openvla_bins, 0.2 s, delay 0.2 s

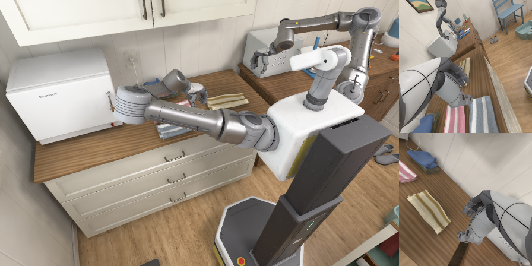R 331 -361 1328, -3 70 71, -60 -58 55, 49, tips 13 18 134, 25 83 135, 7 83 135, -11 84 131. L -1 -148 1202, 5 62 78, -76 53 -37, 32, tips 15 -26 134, 25 -74 136, 7 -75 135, -11 -75 131. Base. Camera 1375, 3 -71 -71

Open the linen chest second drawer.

128 128 128 128 128 128 119 128 128 128 128 128 128 128 128 128 128 128 128 128 129 127 128 128 128 79 128 128 128 128 128 128 128 128 128 128 128 128 128 128 128
